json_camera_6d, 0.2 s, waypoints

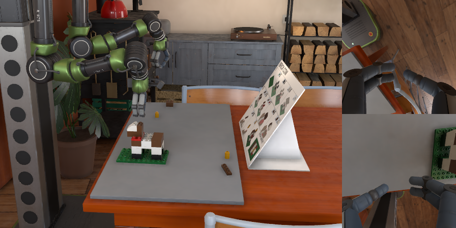R -106 2 1552, 0 95 31, -11 31 -94, 39, tips 0 -29 130, 12 27 131, -12 27 130. L -49 -226 2117, 0 95 32, 57 -26 78, 16, tips 0 17 129, 12 -16 131, -12 -16 131. Base. Camera 610, 0 -95 -33
{"right": {"position": [-0.106, 0.002, 1.552], "rotation": [0.994, 0.031, -0.107, -0.112, 0.310, -0.944], "gripper": 0.039, "thumb": [0.000, -0.029, 0.130], "index": [0.012, 0.027, 0.131], "middle": [-0.012, 0.027, 0.130]}, "left": {"position": [-0.049, -0.226, 2.117], "rotation": [-0.820, -0.185, 0.541, 0.572, -0.262, 0.777], "gripper": 0.016, "thumb": [0.000, 0.017, 0.129], "index": [0.012, -0.016, 0.131], "middle": [-0.012, -0.016, 0.131]}, "base": [0.000, 0.000, 0.000]}

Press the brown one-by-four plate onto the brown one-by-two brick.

{"right": {"position": [-0.107, 0.017, 1.556], "rotation": [0.994, 0.033, -0.107, -0.112, 0.310, -0.944], "gripper": 0.038, "thumb": [0.000, -0.028, 0.129], "index": [0.012, 0.027, 0.131], "middle": [-0.012, 0.027, 0.130]}, "left": {"position": [-0.049, -0.212, 2.121], "rotation": [-0.820, -0.185, 0.542, 0.572, -0.262, 0.777], "gripper": 0.016, "thumb": [0.000, 0.017, 0.130], "index": [0.012, -0.015, 0.131], "middle": [-0.012, -0.015, 0.131]}, "base": [0.000, -0.001, 0.000]}
